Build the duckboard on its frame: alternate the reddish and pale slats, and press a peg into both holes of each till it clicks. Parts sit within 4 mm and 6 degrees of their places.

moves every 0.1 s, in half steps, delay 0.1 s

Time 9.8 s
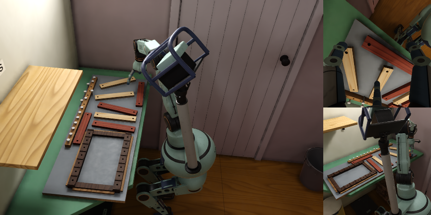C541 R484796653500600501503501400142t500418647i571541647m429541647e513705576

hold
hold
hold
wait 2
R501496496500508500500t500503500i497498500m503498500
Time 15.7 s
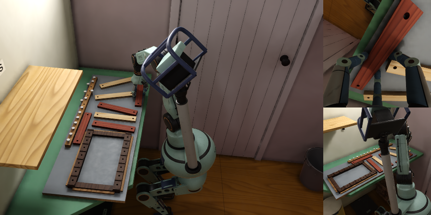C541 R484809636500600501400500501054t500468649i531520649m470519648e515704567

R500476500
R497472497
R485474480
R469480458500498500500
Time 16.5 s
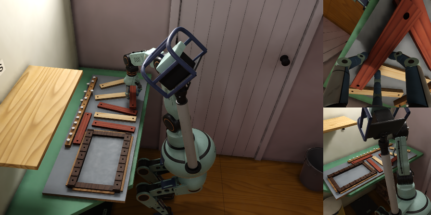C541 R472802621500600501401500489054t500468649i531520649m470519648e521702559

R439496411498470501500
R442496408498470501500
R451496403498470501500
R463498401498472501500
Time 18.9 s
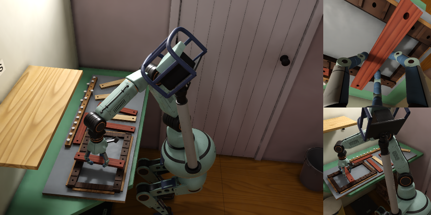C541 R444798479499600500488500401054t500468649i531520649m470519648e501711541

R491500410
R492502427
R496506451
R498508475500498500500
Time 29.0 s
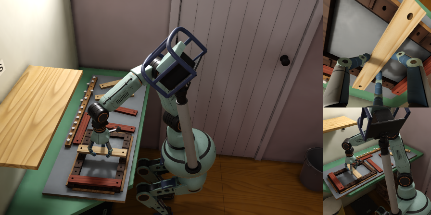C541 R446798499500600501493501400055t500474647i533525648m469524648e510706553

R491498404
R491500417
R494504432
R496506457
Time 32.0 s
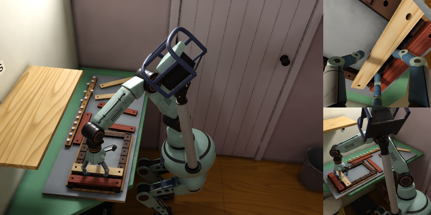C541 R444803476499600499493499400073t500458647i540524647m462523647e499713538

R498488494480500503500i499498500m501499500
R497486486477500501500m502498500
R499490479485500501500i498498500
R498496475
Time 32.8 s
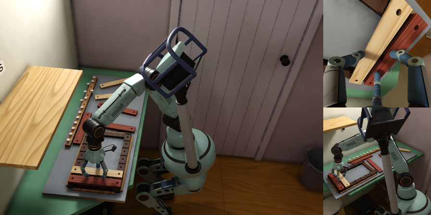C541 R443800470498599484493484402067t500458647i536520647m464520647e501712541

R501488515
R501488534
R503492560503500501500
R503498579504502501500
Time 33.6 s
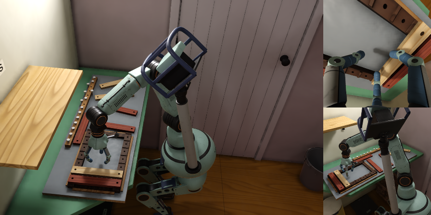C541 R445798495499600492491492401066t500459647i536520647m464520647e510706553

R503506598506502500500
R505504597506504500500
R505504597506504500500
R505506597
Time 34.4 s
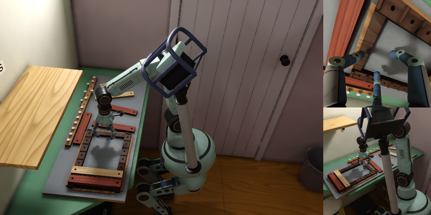C541 R446801536499600497486497401066t500459647i536520647m464520647e522702562

R504508583
R501508567
R499508542
R501510523502502499500
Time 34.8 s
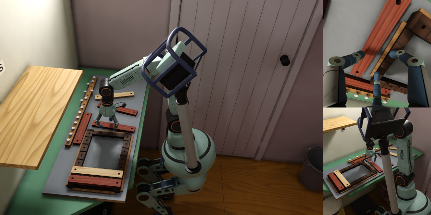C541 R447802554499600499485499401066t500459647i536520647m464520647e526701561

R501508508
R501504502
R500502500
hold
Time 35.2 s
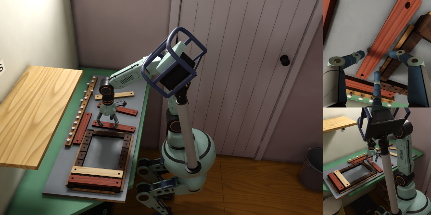C541 R448804557500600500485500401066t500459647i536520647m464520647e525701561

hold
R500514500
R500526500
R499528498501498502500
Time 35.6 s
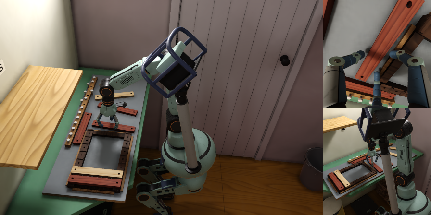C541 R448807557500600500485500401066t500459647i536520647m464520647e524701561

R500524500
R502514499500500500500
hold
hold
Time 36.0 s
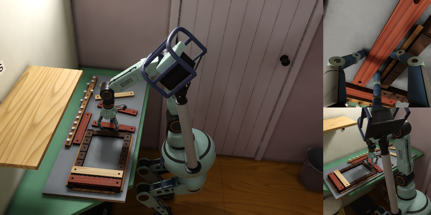C541 R448810557499600500485500401066t500459647i536520647m464520647e523702561

hold
Rt500509501i493497500m507496500
hold
Rt500509500i493496500
Rt500510499i494496500m506496500
Rt500511499i494495500m506496500
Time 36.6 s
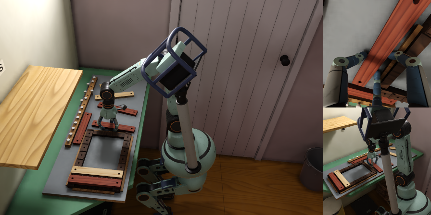C541 R448810557499600500485500401055t500466648i531519648m469518647e523702561

hold
hold
Ri494494499m505494499
Rm504494499
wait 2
R498494501
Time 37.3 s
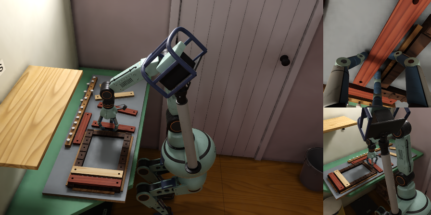C541 R448809557499600500485500401054t500467649i531519648m470519648e523702561

R498486501
R500476500
R501470497
R498468482
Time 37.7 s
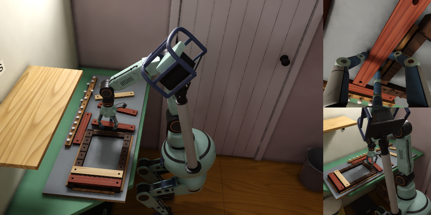C541 R448806557499600500485500401054t500467649i531519649m470519648e524701561

R495468460
R492478431500498500500
R489486409500496500500
R489492403499496498500
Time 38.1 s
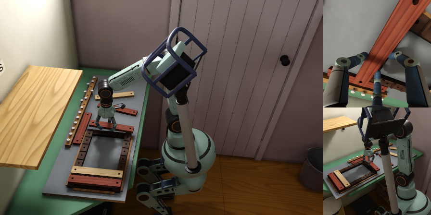C541 R446800546499600501486500401054t500467649i531519649m470519648e525701562

R488494401498496501500
R489496398498496501500
R489496398497496499500
R487496399497496499500
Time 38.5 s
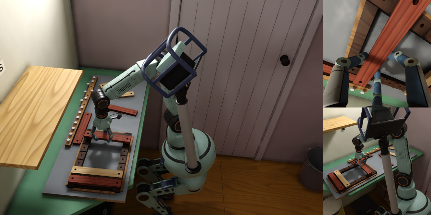C541 R444799524499600501489500401054t500467649i531519649m470519648e518703560

R487496399498496501500
R490496400498496501500
R489498403500496500500
R489500415
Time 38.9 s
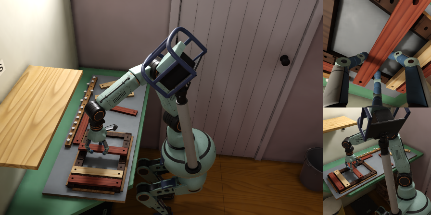C541 R441798499499600501492501400054t500467649i531519649m470519648e506708550

R491502429498498501500
R496506455
R498508475
R499506490
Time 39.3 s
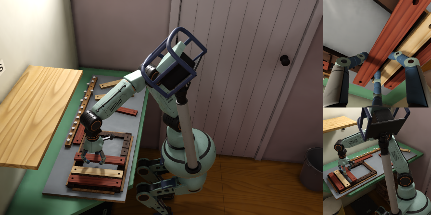C541 R440799488499600500493500400054t500467649i531519649m470519648e502710545

hold
hold
hold
hold
R501510502
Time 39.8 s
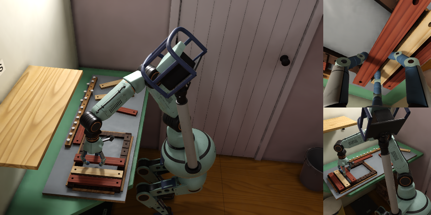C541 R440799487499600500493500400054t500467649i531519649m470519648e501711544

R501520502499502498500
R500520500
R500514500
hold
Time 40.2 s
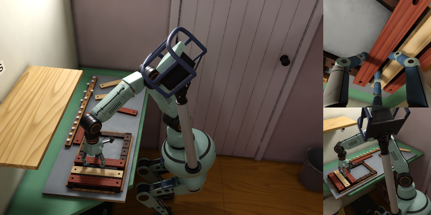C541 R440803487500600500492500400054t500467649i531519649m470519648e500711544

R500502500
hold
hold
Rt500507499i496495499m503496499
Rt500502500i499498500m501499500
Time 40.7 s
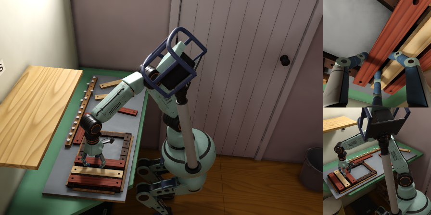C541 R440803487500600500492500400054t500467649i531519649m470519648e500711543

Rt500499500i501501500m499501500
Rt500497500i503502500m497502500
Rt500495499i505502499m495502499
Rt500486497i511505498m489505498
Rt500490498i508503498m492503499
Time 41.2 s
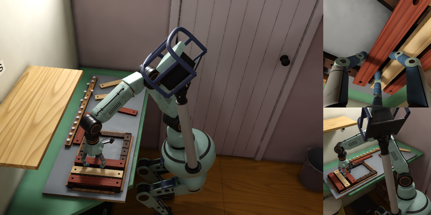C541 R440803487500600500492500400060t500464649i533521649m467521648e500711543

Rt500495499i502500499m497500499
R500500500498500501500
R501496502494500500500t500502500m502498500
R501492502488500502500m502499500
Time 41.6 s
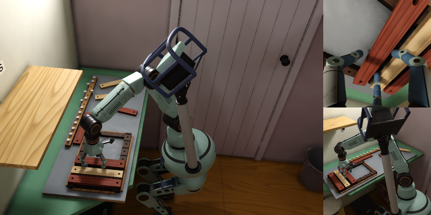C541 R440803487500600499492499400073t500456647i539523647m461522647e501711544

R499488496480500503500
R498488488477500501500
R499490484484500501500
R500496481
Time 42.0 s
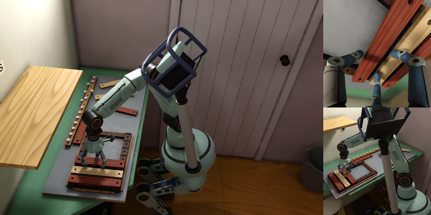C541 R440801486498599486492486401071t500456647i538522647m463522647e503709547

R501498483
R499498490502500499500
R499494496506500500500
R498490501510500499500
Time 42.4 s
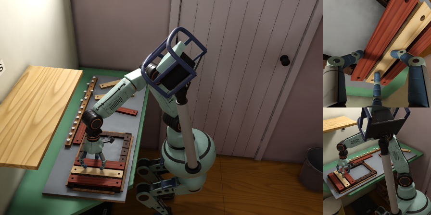C541 R440800483498599484492484402071t500456647i538522647m463522647e503709547

R501488516510500499500
R504488537
R504492564500496500500
R504498587502494499500
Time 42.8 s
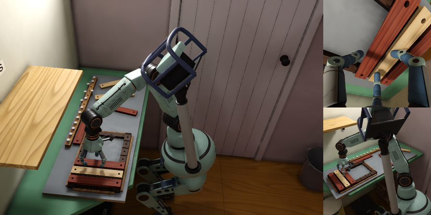C541 R440798486499599490492490401071t500456647i538522647m463522647e503709547

R505500597503494501500
R505502604504492501500
R506504606504492499500
R505504604504492499500
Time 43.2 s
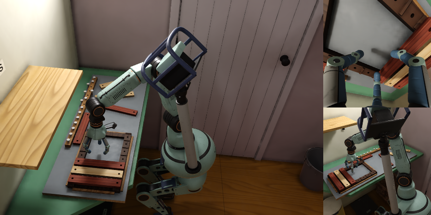C541 R441798507499600491498491400071t500456647i538522647m463522647e511705556

R504504606504492501500
R504502606504492501500
R506502606504492501500
R506504606504492501500
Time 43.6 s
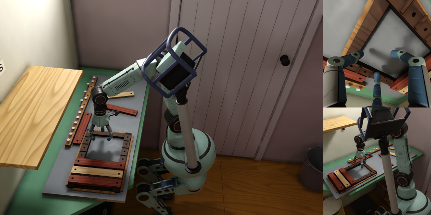C541 R442799531499600492504492400071t500456647i538522647m463522647e519703561

R506504608504492501500
R504504606504492501500
R504504606506492500500
R504504606506492500500
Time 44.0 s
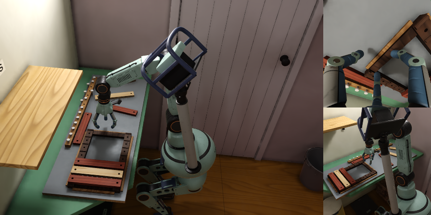C541 R443799554499600494510494401071t500456647i538522647m463522647e523702561

R504504608504492499500
R504504608504492499500
R503504604504492501500
R504504606504492501500
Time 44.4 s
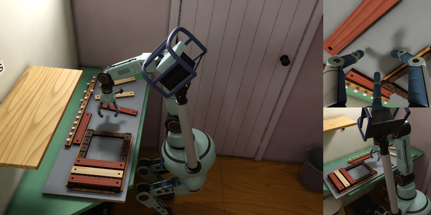C541 R444800578500600496516496401071t500456647i538522647m463522647e522702560

R504504608504492501500
R504504608506492500500
R506504606506492500500
R505504604504494499500
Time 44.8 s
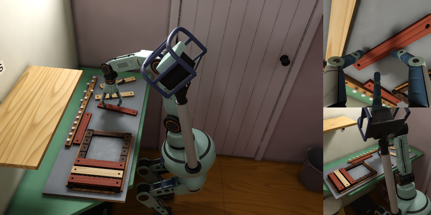C541 R446801601499600499522499402071t500456647i538522647m463522647e516703563

R503506592502496499500
R502508575
R502510550
R501510527
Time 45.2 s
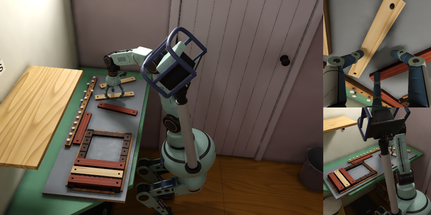C541 R447802621500600500525500403071t500456647i538522647m463522647e509706569

R499506511
R499504503
hold
hold
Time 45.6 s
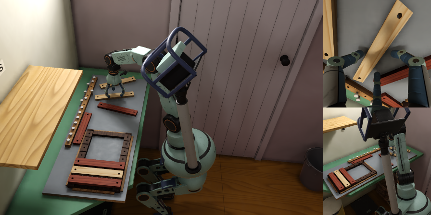C541 R447804625500600500525500403071t500456647i538522647m463522647e507707571

hold
R502514499
R502528499
R502528499
